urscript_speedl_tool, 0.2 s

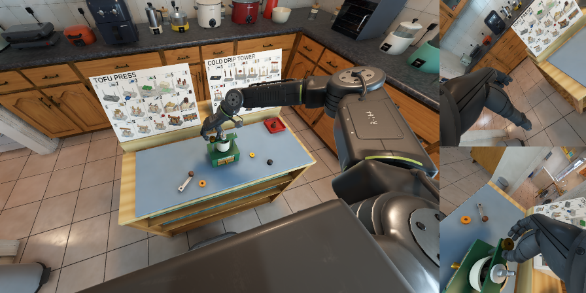R -31 494 402, 1 100 0, -99 1 -13, 29, tips 12 18 105, 20 61 105, 5 60 105, -8 34 55, -18 34 49. L -546 280 45, 0 100 0, 29 0 -96, 81, tips 13 10 103, 18 -89 104, 3 -89 105, -11 -90 102, -24 -88 86. Base. Head -17 54. Camera 1466, 0 81 58, 100 0 0

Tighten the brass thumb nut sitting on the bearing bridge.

speedl(in_tool([-0.001, -0.001, 0.004, 0.00, 0.02, -2.03]), a=5) # right
rq_move(164) # right
set_thumb([0.000, 0.000, 0.000]) # right
set_index([0.000, 0.000, 0.000]) # right
set_middle([0.000, 0.000, 0.000]) # right
set_ring([0.000, 0.000, 0.000]) # right
set_little([0.000, 0.000, 0.000]) # right
speedl(in_tool([0.000, 0.000, 0.000, 0.00, 0.00, 0.00]), a=5) # left
rq_move(0) # left
set_thumb([0.000, 0.000, 0.000]) # left
set_index([0.000, 0.000, 0.000]) # left
set_middle([0.000, 0.000, 0.000]) # left
set_ring([0.000, 0.000, 0.000]) # left
set_little([0.000, 0.000, 0.000]) # left
set_base([0.000, 0.000, 0.00])
set_head([0.00, 0.00])
